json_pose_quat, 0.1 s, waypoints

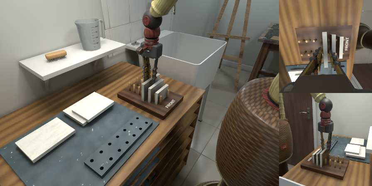R 577 67 878, 0 0 -100, -99 -17 0, 26. Base. Camera 42 613 1310, 62 -55 -56, -67 -75 -1
{"arm": {"position": [0.577, 0.067, 0.878], "rotation": [0.001, -0.763, 0.646, 0.002], "gripper": 0.026}, "base": [0.000, 0.000, 0.000]}

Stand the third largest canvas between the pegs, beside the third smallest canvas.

{"arm": {"position": [0.577, 0.068, 0.887], "rotation": [0.000, -0.763, 0.646, 0.003], "gripper": 0.030}, "base": [0.000, -0.001, 0.000]}
